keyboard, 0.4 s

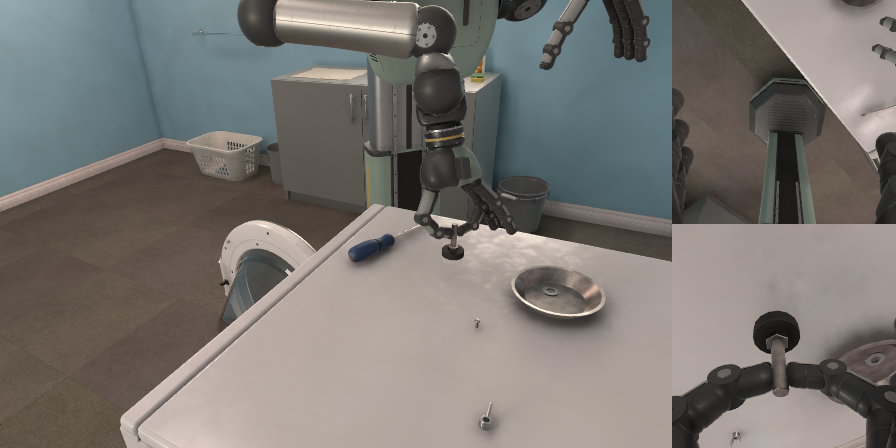R 172 391 686, 12 97 -23, 96 -5 28, 4, tips 0 -14 129, 23 80 144, 0 8 130, -23 83 143. L 396 142 809, 0 100 0, -97 0 -23, 126, tips 0 76 145, 23 -74 147, 0 -74 147, -23 -74 147. Camera 472, -3 46 89, 100 6 0

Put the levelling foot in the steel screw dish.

R> d75 r1 s52 x4 index 0 -2 1 ring 0 -4 1
